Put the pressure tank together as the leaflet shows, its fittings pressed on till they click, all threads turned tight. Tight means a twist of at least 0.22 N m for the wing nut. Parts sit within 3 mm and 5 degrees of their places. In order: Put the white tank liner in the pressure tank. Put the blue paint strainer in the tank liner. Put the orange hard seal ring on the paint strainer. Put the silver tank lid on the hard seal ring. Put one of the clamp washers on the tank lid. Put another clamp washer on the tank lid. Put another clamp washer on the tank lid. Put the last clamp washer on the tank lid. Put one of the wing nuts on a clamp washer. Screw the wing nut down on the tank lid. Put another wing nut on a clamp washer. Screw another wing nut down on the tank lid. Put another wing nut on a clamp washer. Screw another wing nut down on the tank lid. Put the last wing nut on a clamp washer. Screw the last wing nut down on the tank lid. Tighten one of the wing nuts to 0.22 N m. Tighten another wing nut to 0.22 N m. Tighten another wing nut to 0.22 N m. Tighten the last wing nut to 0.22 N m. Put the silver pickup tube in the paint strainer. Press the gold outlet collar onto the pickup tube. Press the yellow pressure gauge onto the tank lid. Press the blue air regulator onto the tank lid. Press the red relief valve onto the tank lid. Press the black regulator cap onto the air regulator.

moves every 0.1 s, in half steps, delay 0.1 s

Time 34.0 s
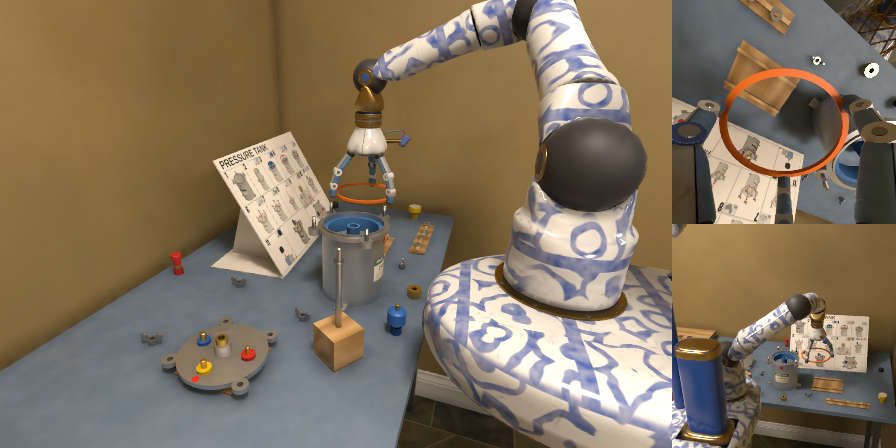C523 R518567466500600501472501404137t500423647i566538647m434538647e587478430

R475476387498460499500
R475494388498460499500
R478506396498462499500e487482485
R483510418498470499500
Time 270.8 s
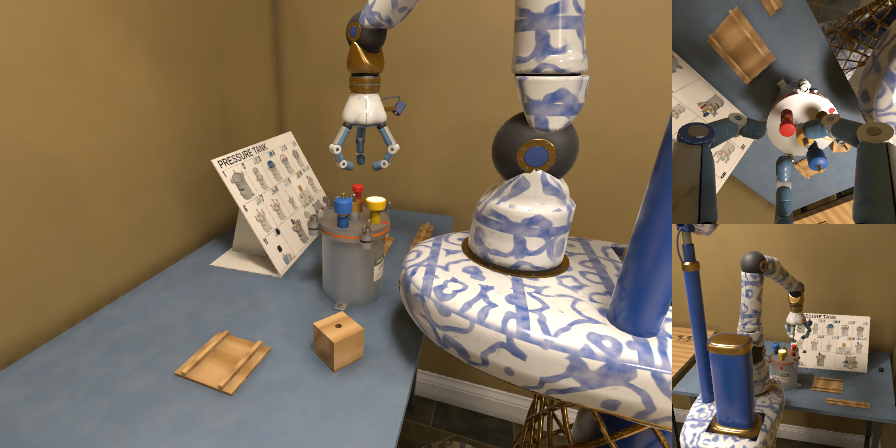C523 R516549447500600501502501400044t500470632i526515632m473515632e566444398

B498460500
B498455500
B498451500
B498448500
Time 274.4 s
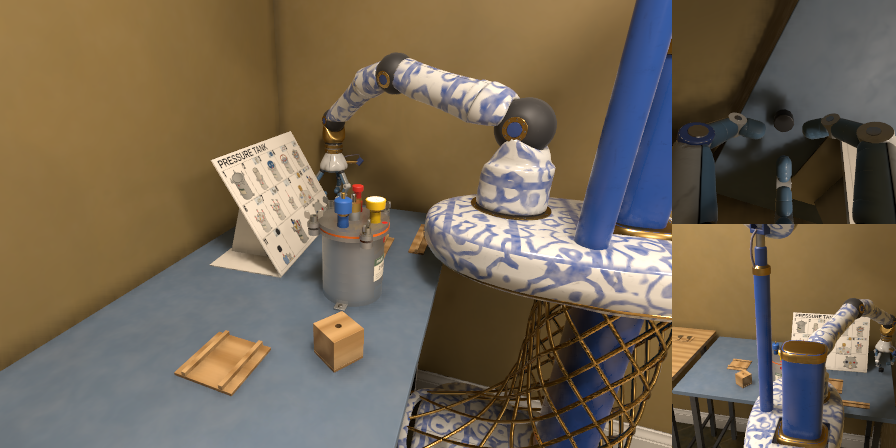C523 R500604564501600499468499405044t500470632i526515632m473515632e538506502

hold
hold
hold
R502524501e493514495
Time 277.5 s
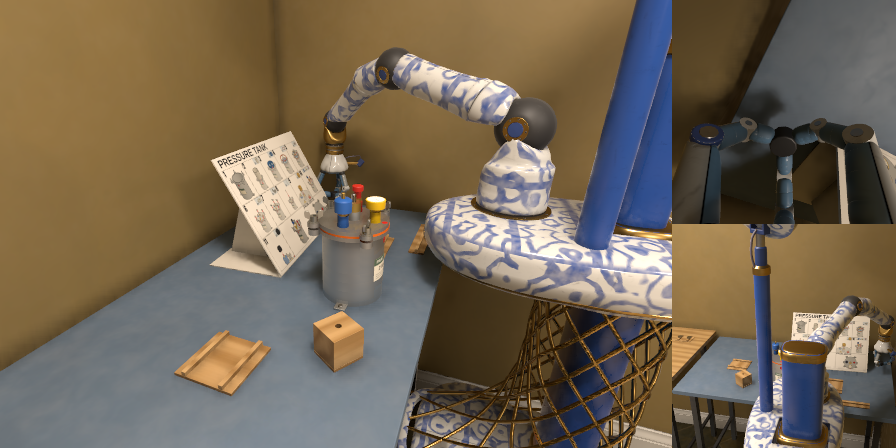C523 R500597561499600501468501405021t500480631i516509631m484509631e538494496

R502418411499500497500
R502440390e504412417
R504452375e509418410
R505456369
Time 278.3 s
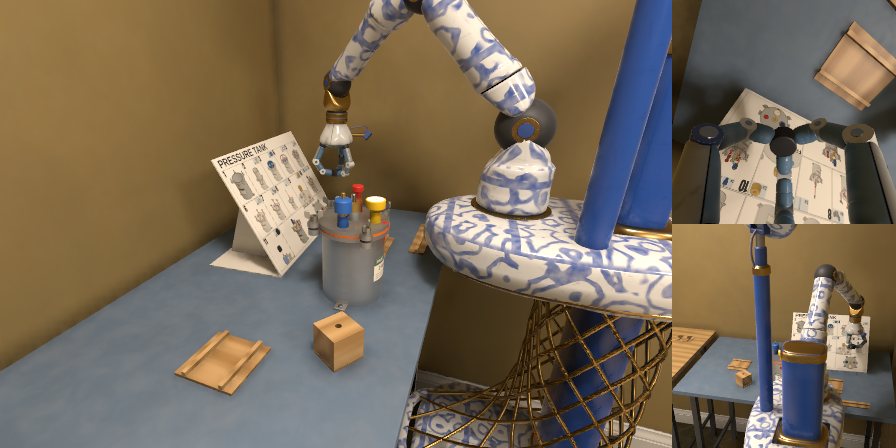C523 R501571513499600502468501405021t500480632i516509631m484509631e548460461

R504458371
R504458371e550464435
R504458371
R504458371
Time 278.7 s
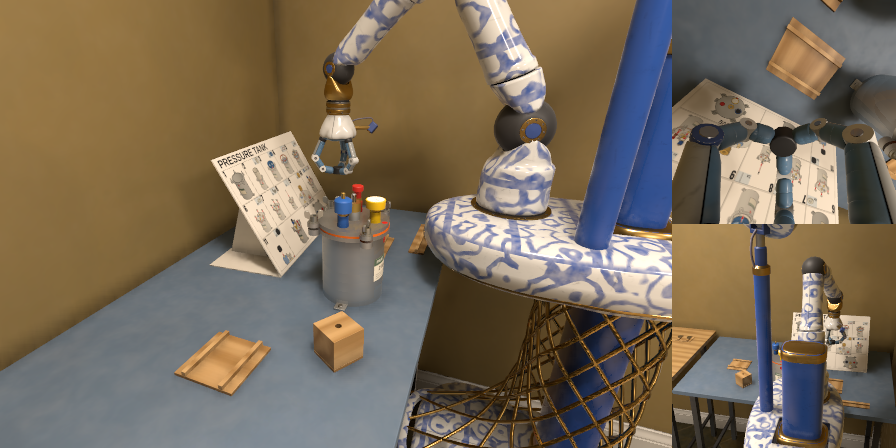C523 R502562486499600501467501405021t500480632i516509631m484509631e560451448

R504458371499500497500
R505458369
R505460369
R505470369
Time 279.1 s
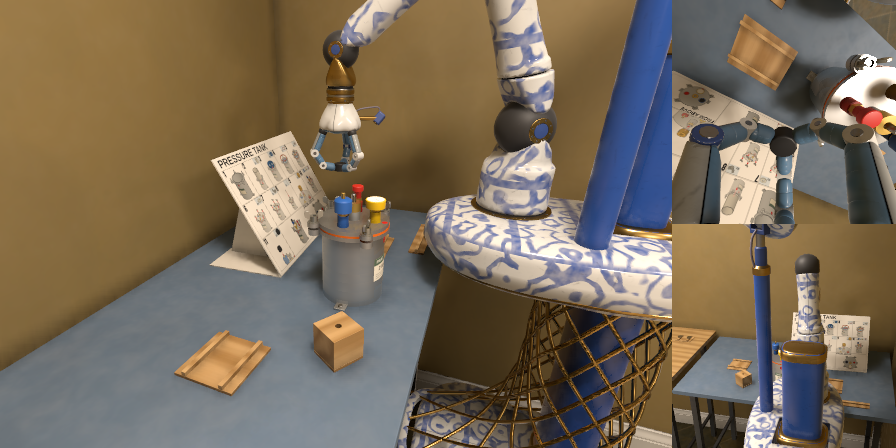C523 R503553458500600501467501406021t500480632i516509631m484509631e572447442

R503480368
R503488373
R505496384
R503500414
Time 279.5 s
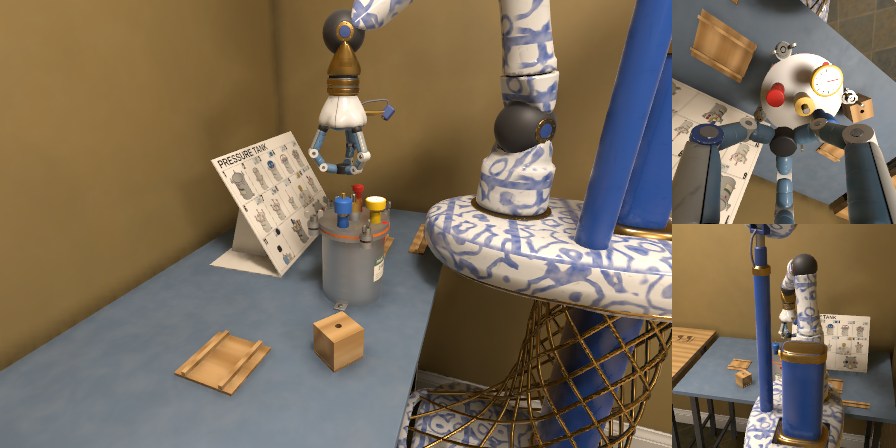C523 R504550431500600501467501406021t500480632i516509631m484509631e574447437

R502504446
R500504474
hold
hold
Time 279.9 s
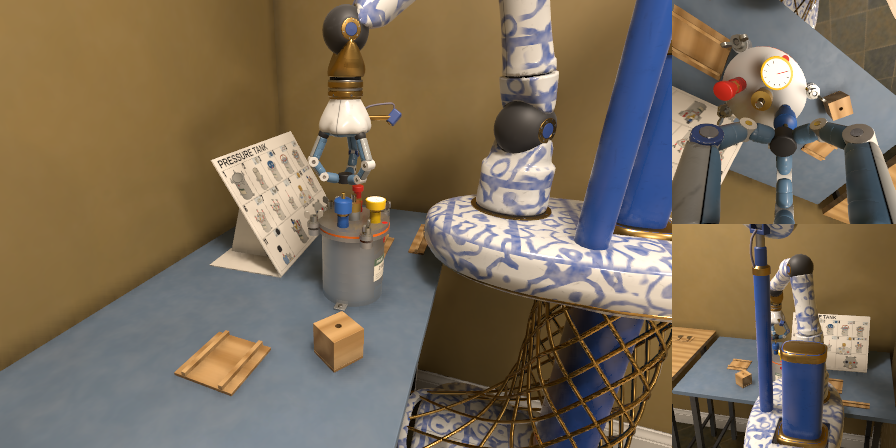C523 R504550421500600500467500406021t500480632i516509631m484509631e573447435

hold
hold
R498512499502498501500
R495526496
R495528496
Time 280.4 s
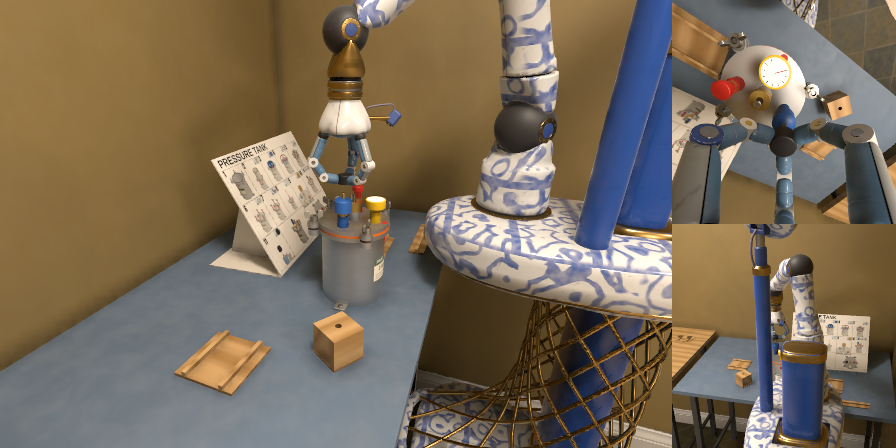C523 R504552421500600501468501405021t500480632i516509631m484509631e571447434

R498518499
R501508503
hold
hold
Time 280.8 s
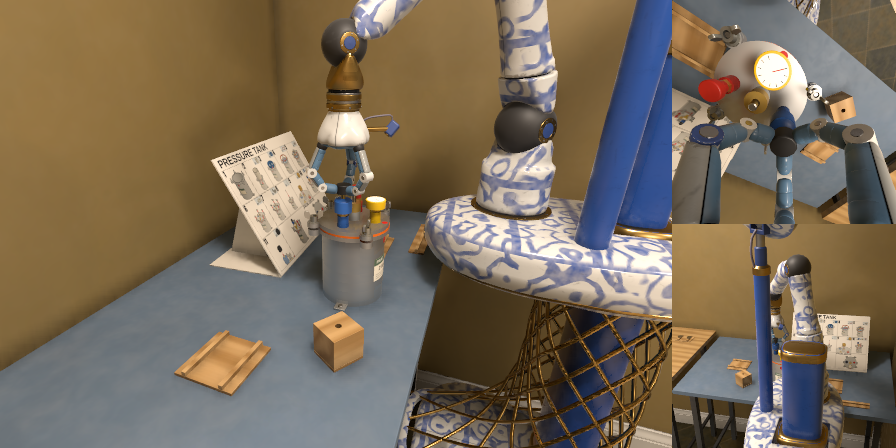C523 R503555420500600501468501405021t500480631i516509631m484510631e570448434

R500512500
R500520500
R500524500
R501528503
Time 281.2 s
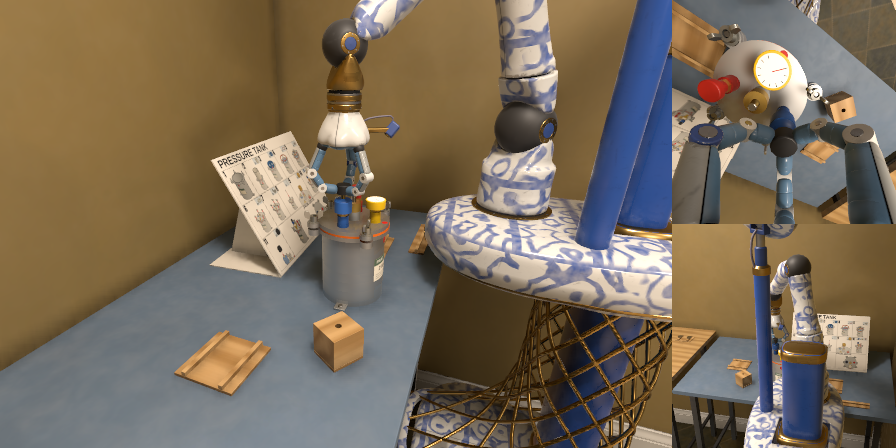C523 R503555420499600501468500405022t500480630i516509631m484510630e570448434

R501528503
hold
Rt500514493i478487482
hold
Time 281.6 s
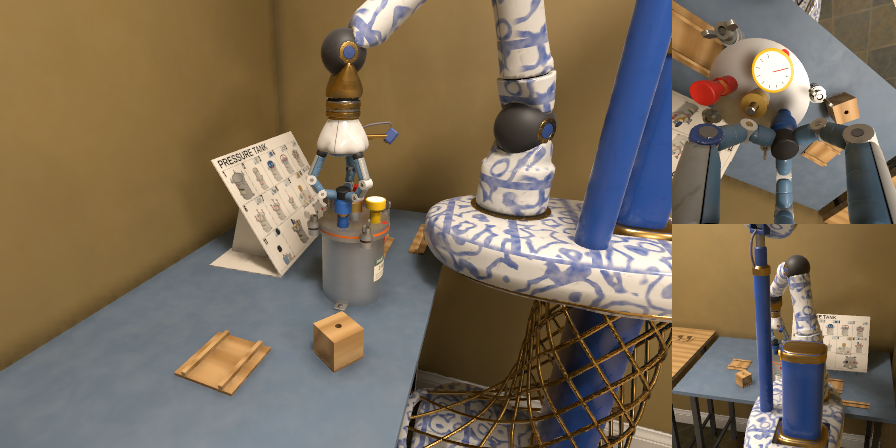C523 R503558420499600501468500405020t500482628i516509630m485509630e569449433

R501506498501502498500
R503502499
R502496501
R502494501
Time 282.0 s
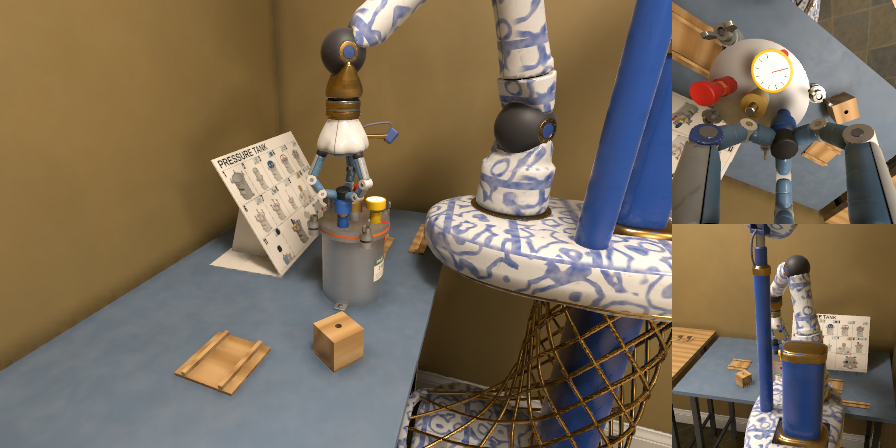C523 R503558420500600501467501405020t500481629i516509631m484508630e569449433

Rm522488481
R501494498
hold
hold
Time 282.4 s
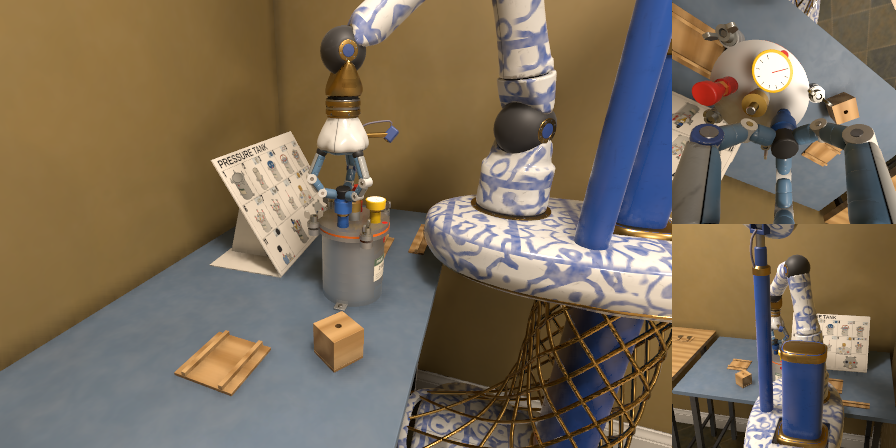C523 R503557420500600501467501405020t500482629i516509631m485509631e569448433

hold
R502510501
R503518499
R503516499
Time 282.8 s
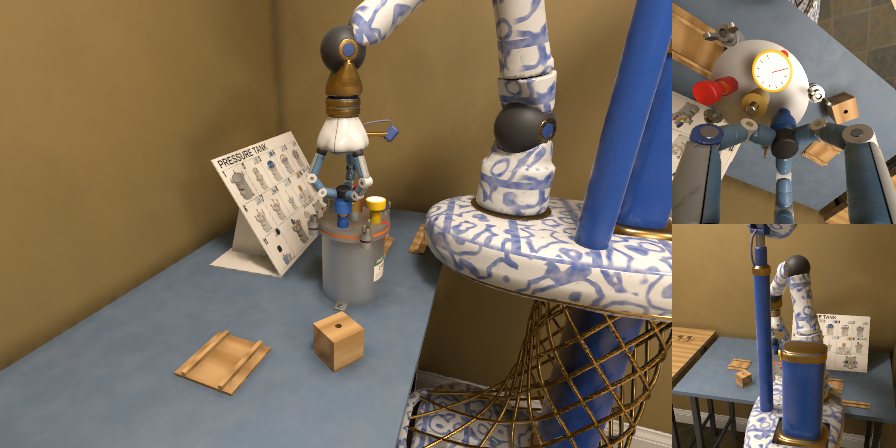C523 R503558420500600501467501405020t500481629i516509631m485509630e568448433

hold
hold
R503506499
R503500499
R503496499
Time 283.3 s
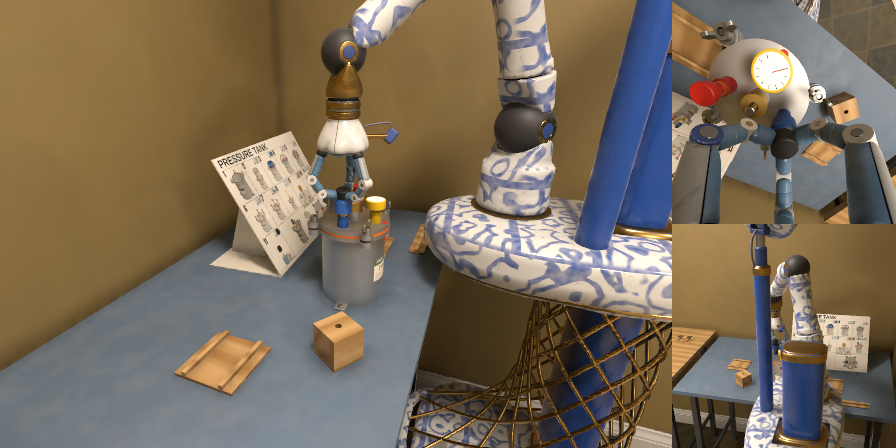C523 R503558420500600501467501405020t500481629i516509631m485508630e568449433

R503494499
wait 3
R500500500
hold
hold
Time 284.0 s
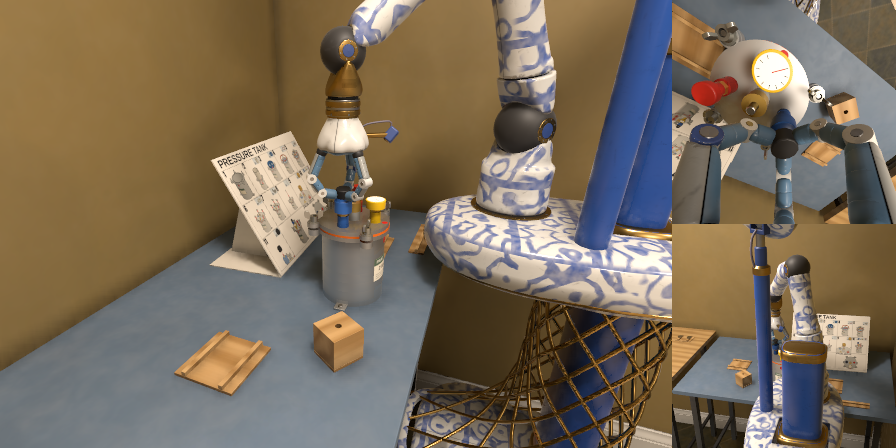C523 R503558420500600501467501405020t500481629i516509631m485508631e568448433

hold
R503498499t500509495i486491490m515492489
R503496499500498500500t500502500i497498499m503498499
Rt500499500i501500500m499500500
R502494501t500499499i501501500m499501500
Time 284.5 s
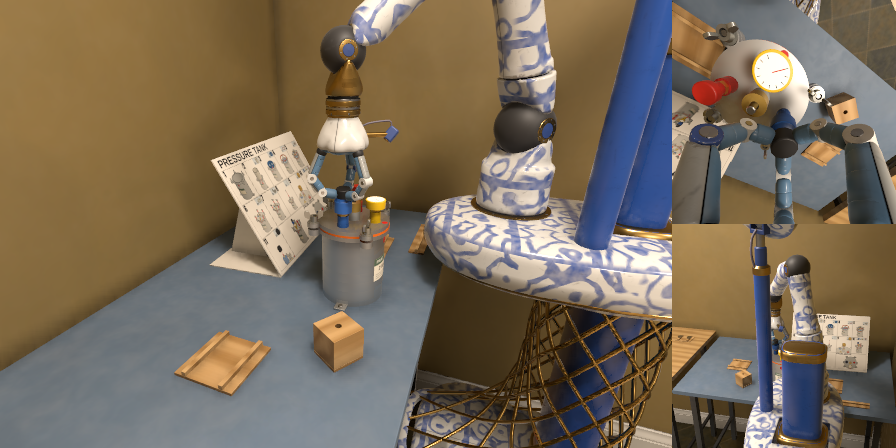C523 R503557420500600501468501405022t500480631i517510632m483508631e569448434

R502472501t500498499i501501500m499501500
R501446503t500498499i502501499m499501499
R503426503t500492502i507504500m493505500
R504418506500502500500t500488505i513507504m487508504
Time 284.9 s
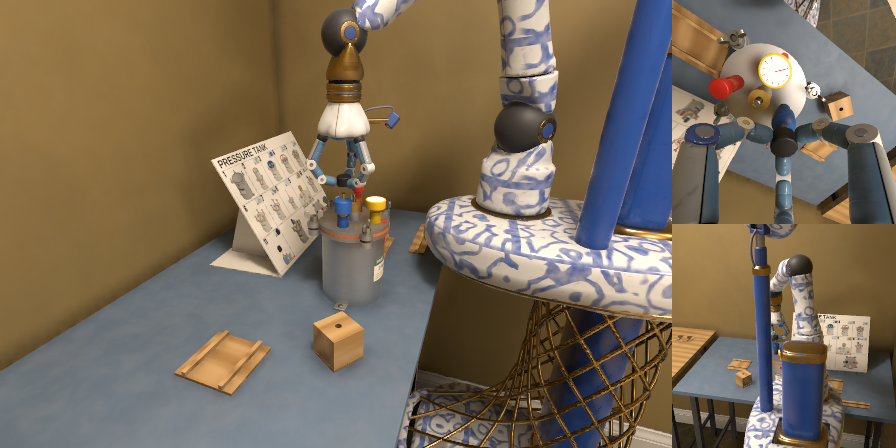C523 R503547421500600501468501405029t500476630i519512631m481510631e574447436

R505416509t500486510i516509511m484510511
R504422511t500483514i514508513m486508513
R503440508t500486511i513507511m487508511
R502460505i508504505
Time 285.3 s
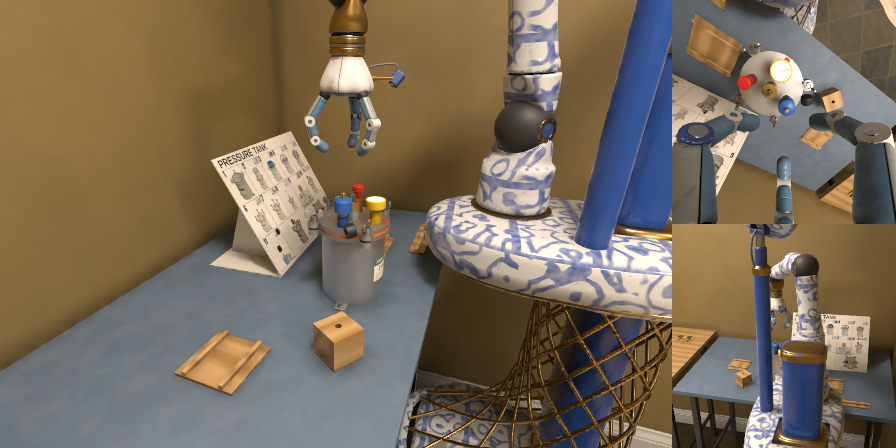C523 R504531422500600500467500405070t500456645i538522645m463521644e581445439

R501480503i504502502
hold
Rt500498500
R500500500
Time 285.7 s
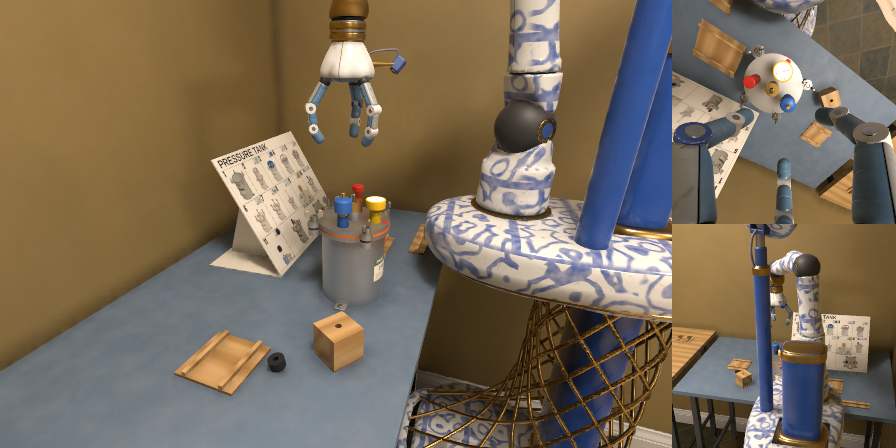C523 R505529423500600501467501405079t500453647i542524647m458524647e582445440

hold
hold
R489520480500498500500t500503500i497498500m503498500
R475544456t500512498i485492497m515491497
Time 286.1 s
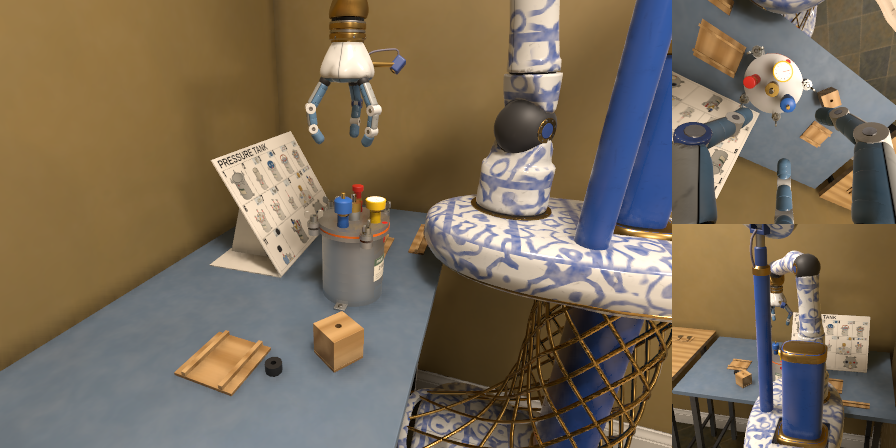C523 R504530421500600501468501405079t500452647i541524647m459524647e580445439

R465566436500496500500t500504499i496498499m504498499
R459578425497494501500t500499500i502501500m498501500
R457586420
R457590420497496501500m496502501
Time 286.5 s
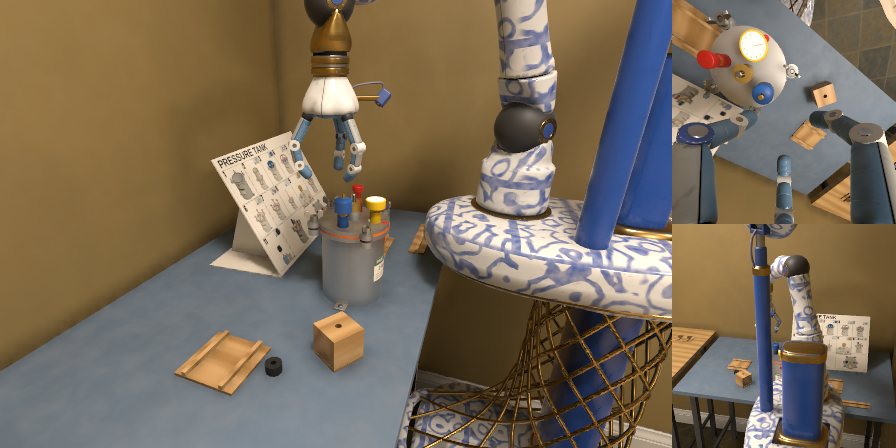C523 R495546406501600501471501404072t500456646i538522646m462522646e565450430

R459596423499496502500
R461598429499496502500e432552442
R463600429497496501500e436558441
R463600429497496503500
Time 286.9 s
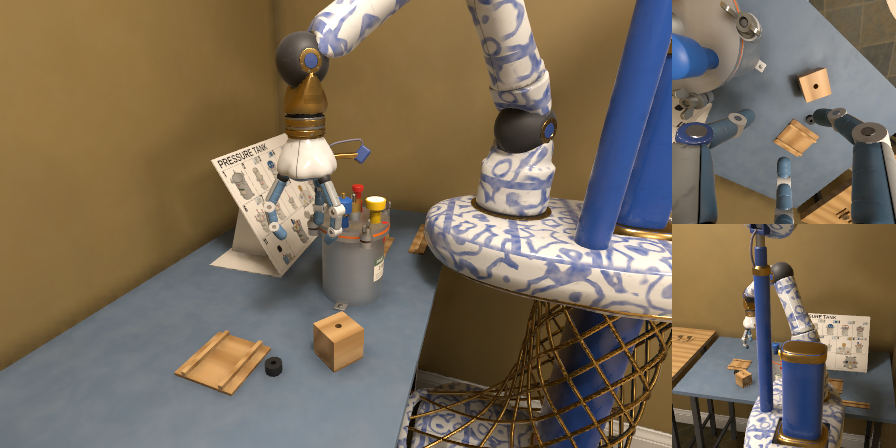C523 R487567390501600501474501403074t500455647i539522646m461523647e550461418

R462600431498496504500
R462598433499496502500
R465594436497496501500
R468584443
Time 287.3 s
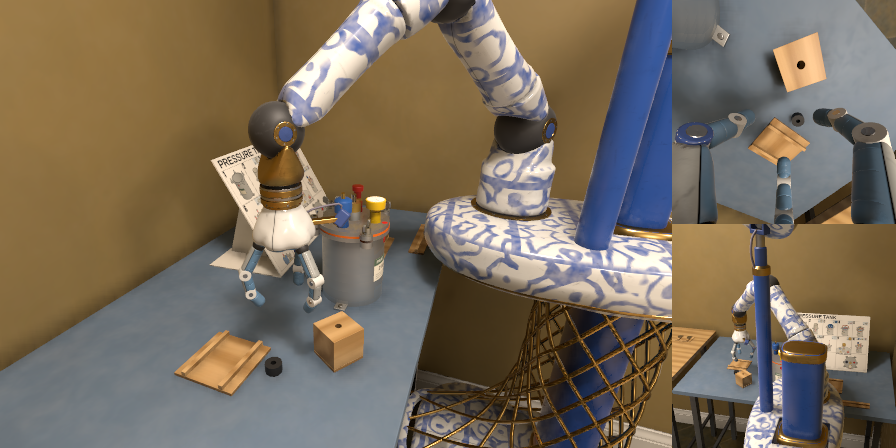C523 R479588376501600501477501403074t500455647i539522646m461523647e537478407

R476560459
R485536474498498504500
R492516488
hold
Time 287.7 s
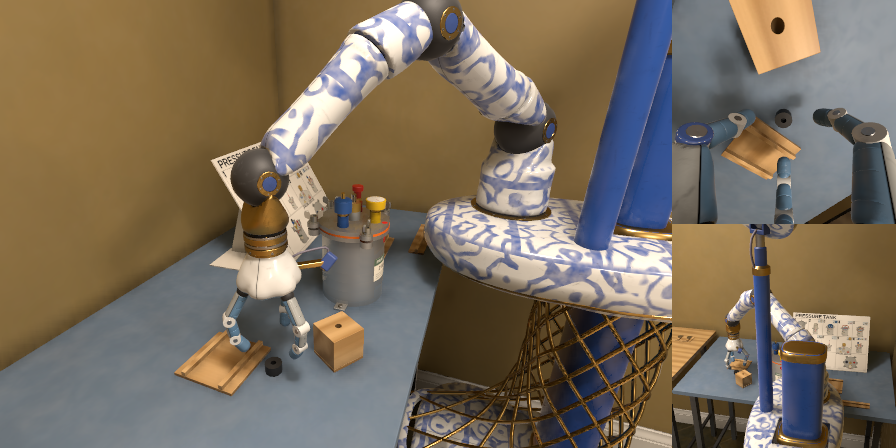C523 R475597370500600500478500402074t500455647i539522646m461523647e533487403

hold
hold
hold
R498506480500496500500
R495514456500490500500
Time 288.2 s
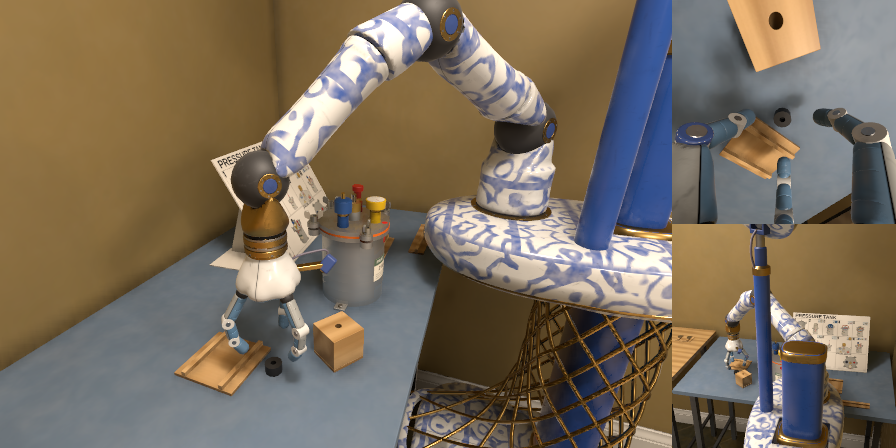C523 R475598369500600500478500402074t500455647i539522646m461523647e533488402

R495522447500488500500
R495526452498490499500
R498526471
R499526487
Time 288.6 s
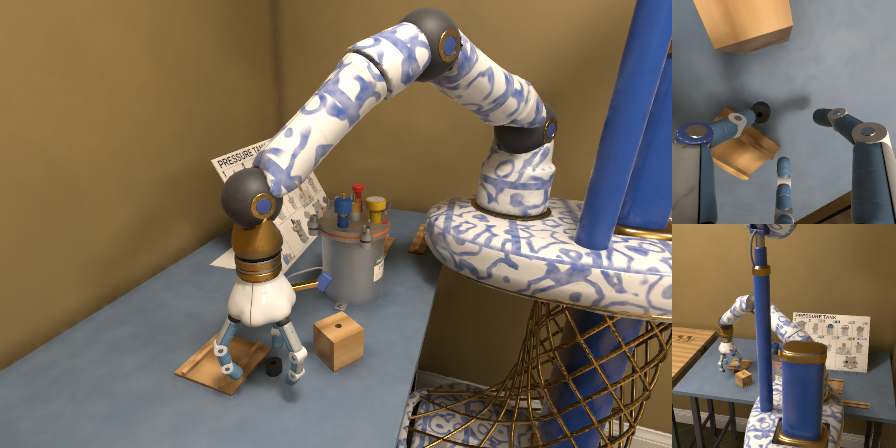C523 R474603359501600500486500401074t500455647i539522646m461523647e531497397

R501520498
R500512500
R500504500
R500502500
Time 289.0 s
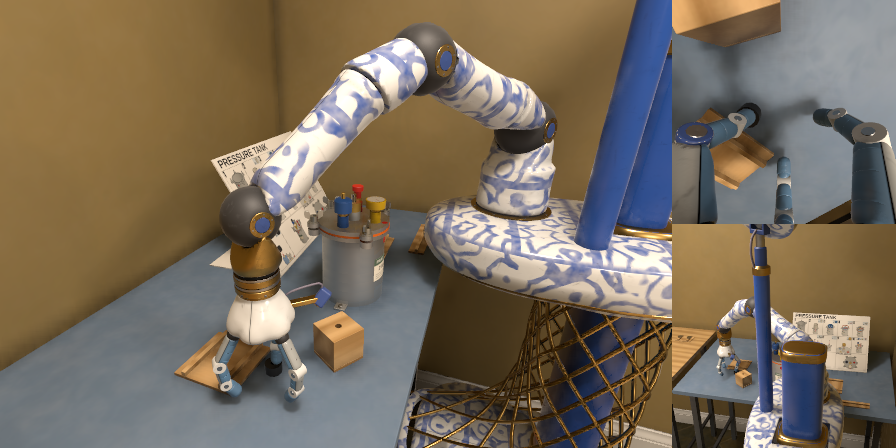C523 R474606358500600500486500401074t500455646i539522646m461523647e530499397

hold
hold
R508502497
R517502492
R522504490
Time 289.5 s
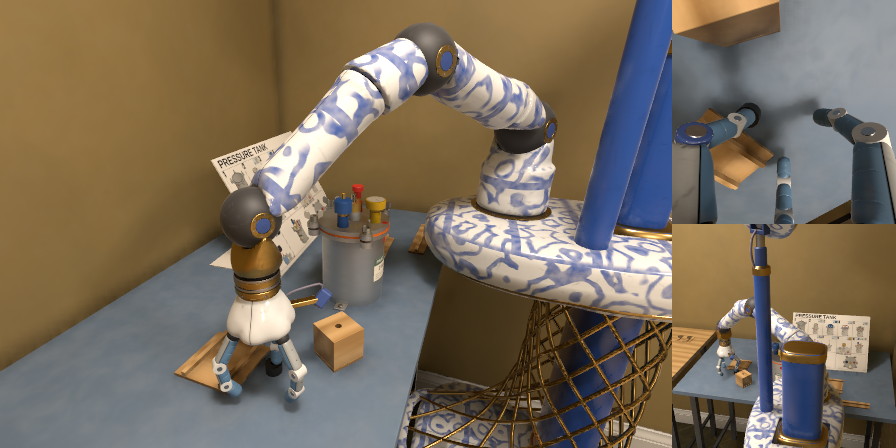C523 R475606358500600500486500401075t500455646i539522646m461523647e531498396

R521508492500500500500
R518512493
R518516493
R518520493t500500501
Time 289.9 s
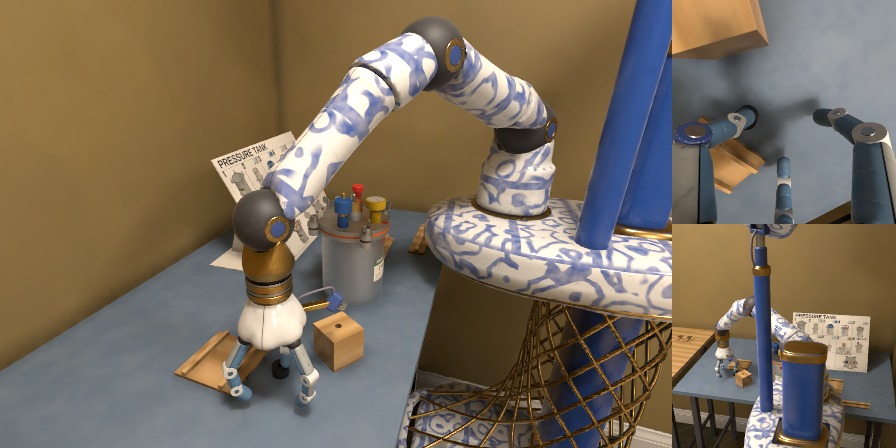C523 R479606356500600501487501401075t500454646i539522646m461523647e533497394

R518524493
R521520492
R523516493
R518508493
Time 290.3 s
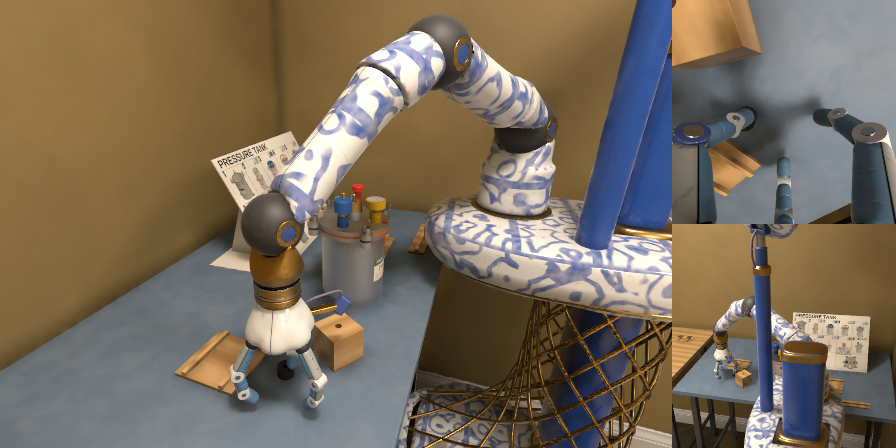C523 R481606355499600503487503401075t500453646i539522646m461523647e534496393

R506498496t500503502
R500484500t500502501
R502476501t500501500
R501480498t500500499e509486500
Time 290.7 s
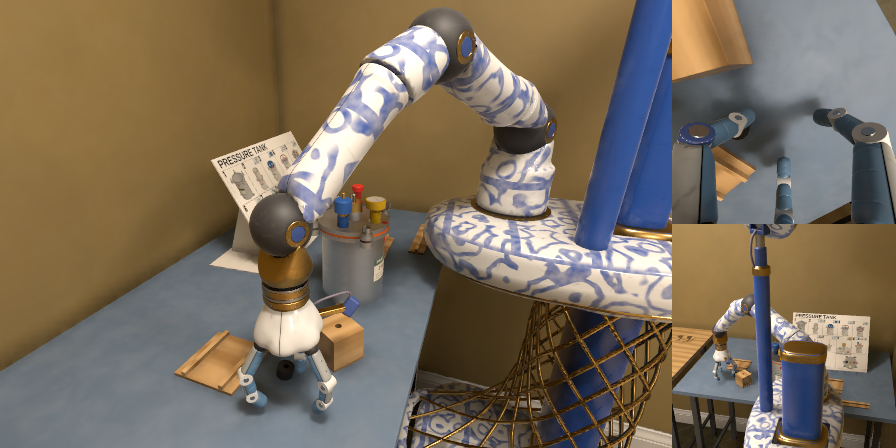C523 R484605354500600501486501401074t500455648i539522646m461523647e536493394

R499480502
R496474514
R492468529
R483474549
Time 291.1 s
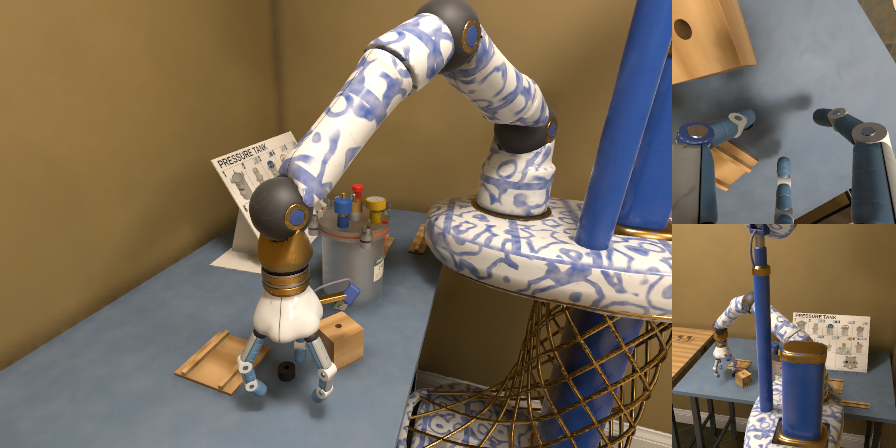C523 R483600356500600500486500401074t500455647i539522646m461523647e537489396

R478488560
R482498551
R488500532
R495500515
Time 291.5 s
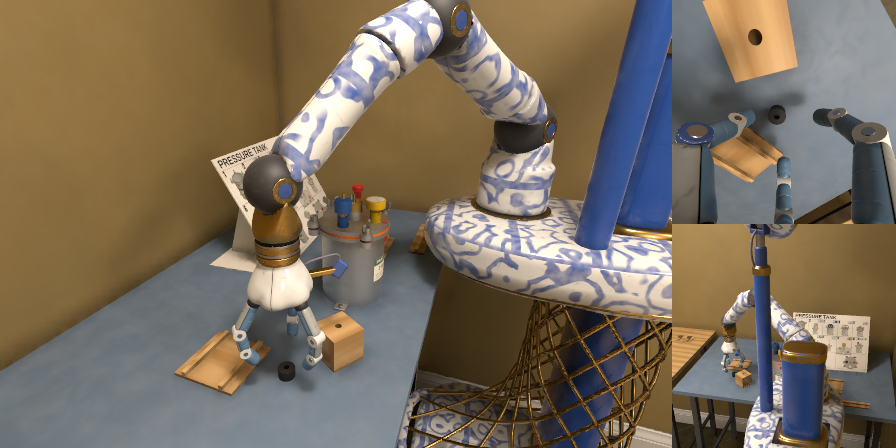C523 R480598367500600500486500401074t500455647i539522646m461523647e535486402

hold
hold
hold
hold
R495506476500514500500
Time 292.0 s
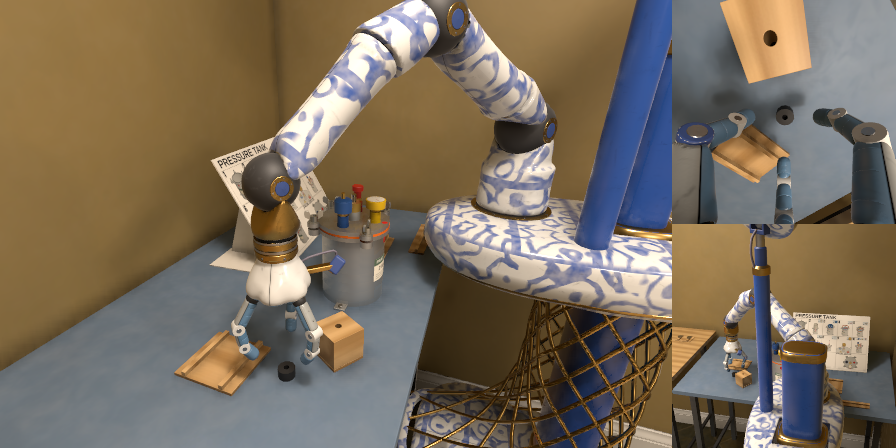C523 R479598368500600500486500401074t500455647i539522646m461523647e534486402

R491512455500530500500
R492520444500536500500
R491526450500534500500
R494528469500522500500
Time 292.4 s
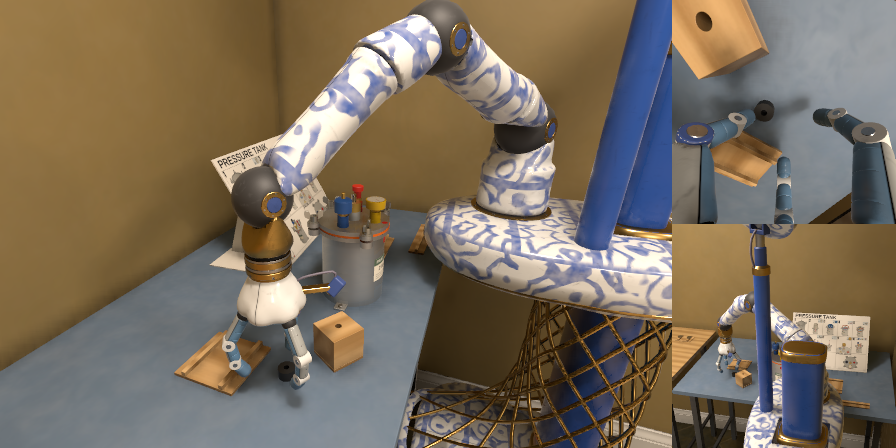C523 R477602357501600500464500407074t500455647i539522646m461523647e534494395

R497524486
R499518497499502502500
R500514500
hold
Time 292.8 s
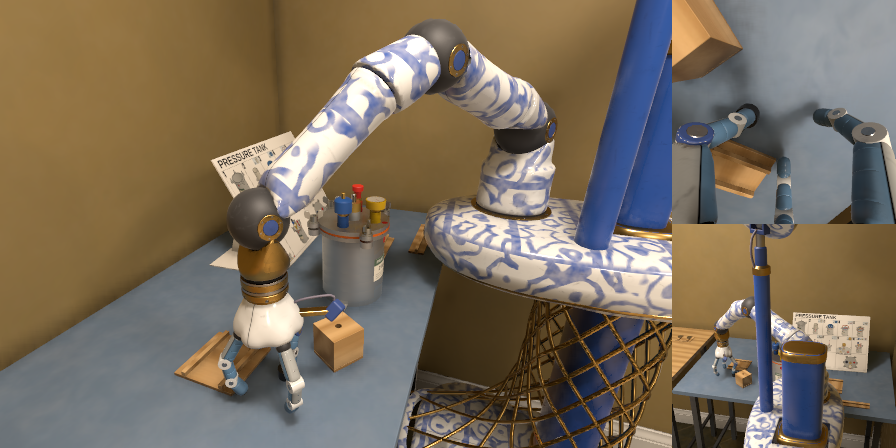C523 R477606356500600500460500409075t500455647i539522646m461523647e533498393

hold
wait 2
R503504497
R507504494
R510504493
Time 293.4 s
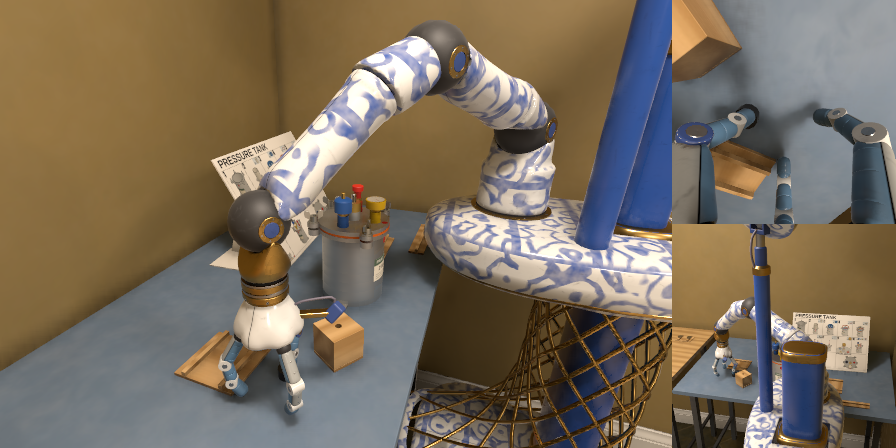C523 R477606355500600501460501408075t500454647i539522646m461523647e534498393

R510504493
hold
hold
hold
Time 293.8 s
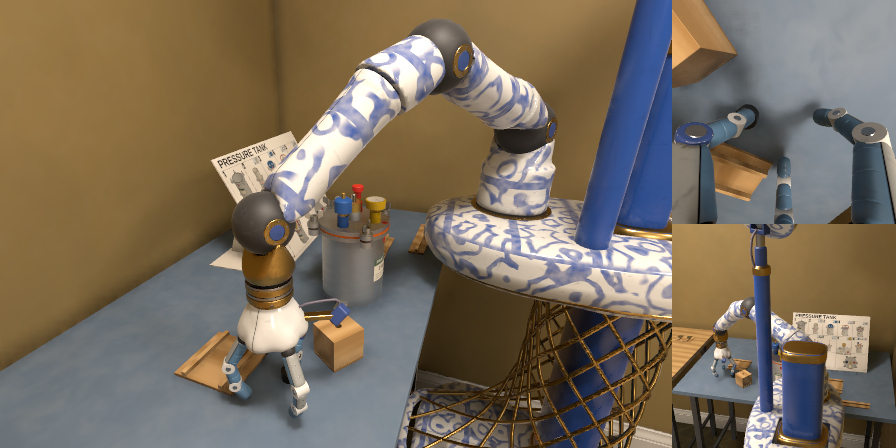C523 R479606354500600501460501408075t500454647i539522646m461523647e534498392

hold
hold
R502500501
R503498499
R502496496
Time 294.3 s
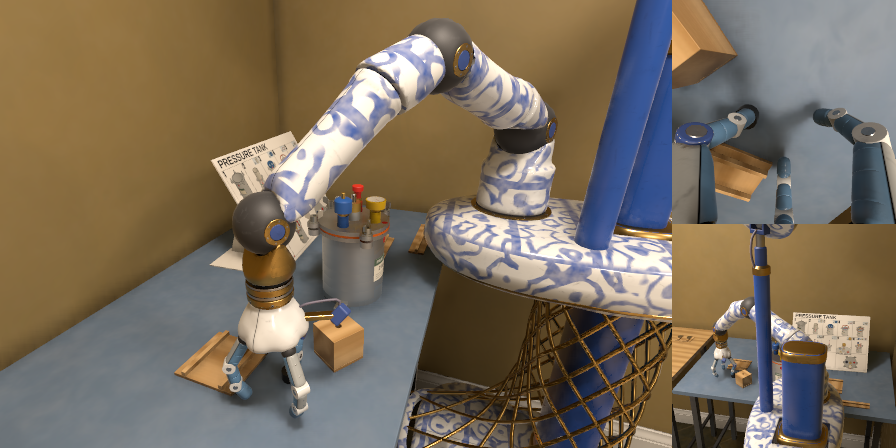C523 R479606354500600501460500408075t500455647i539522646m461523647e534498392

R502498496
hold
R503502499
R502504501
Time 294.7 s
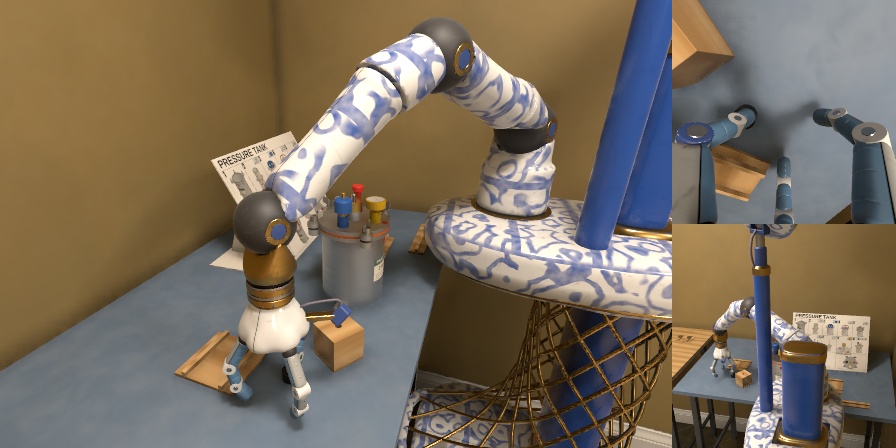C523 R479606353500600500460500408075t500455647i539522646m461523647e535497392

hold
R501502498
R503504497
R505504498
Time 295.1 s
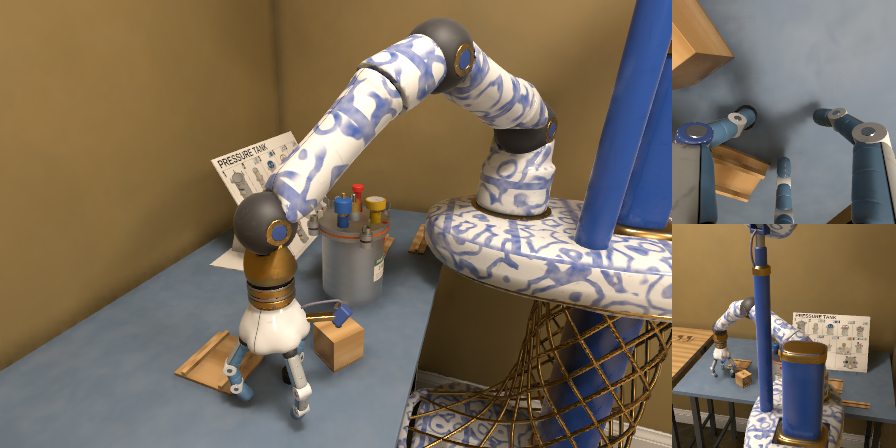C523 R479606353500600500460500408075t500455647i539522646m461523647e535498392

R506504496
R504504495
R504506495
R506506496
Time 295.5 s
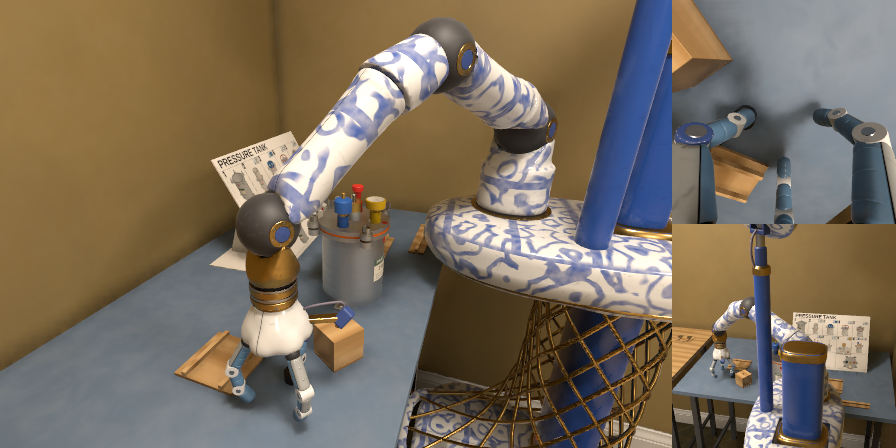C523 R480606353500600501460501408075t500454647i539522646m461523647e535498391

hold
R503506499
hold
hold
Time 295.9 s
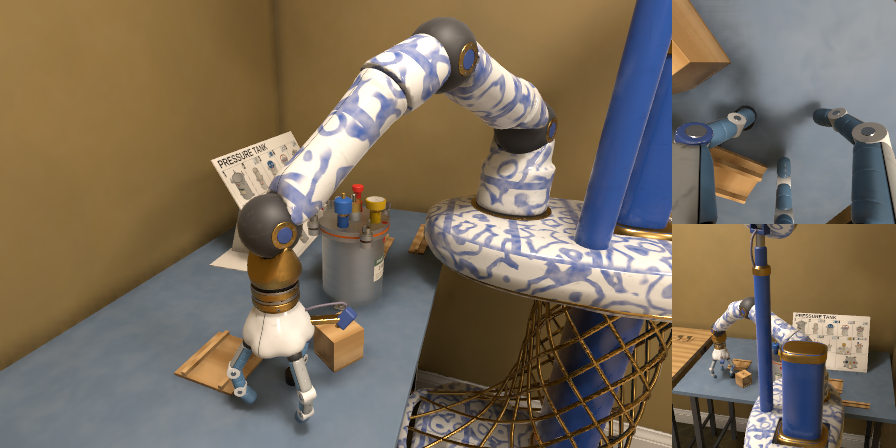C523 R481606352500600501460501408075t500454646i539522646m461523647e536498391

R503500499
R503494499496502498500
R500490500493500497500
R497488503488498493500
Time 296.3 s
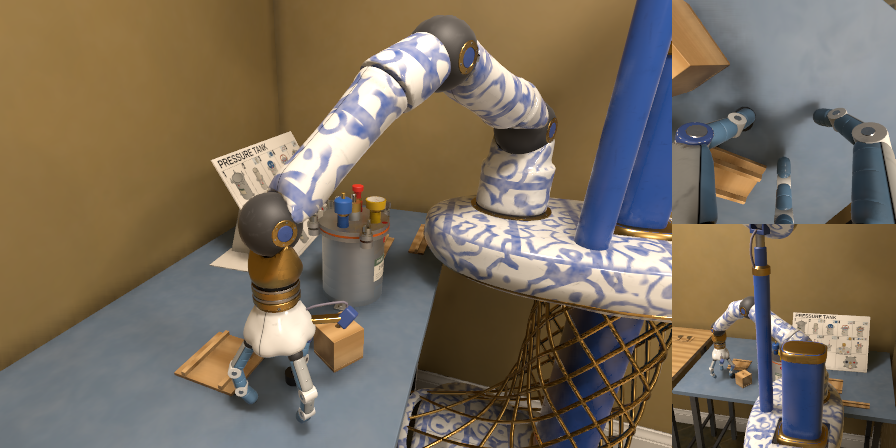C523 R481605352501600499460499408075t500455647i539522646m461523647e535496392

R497488503480498485500
R494490504473496477500
R493492506468494473500
R492492508465494471500
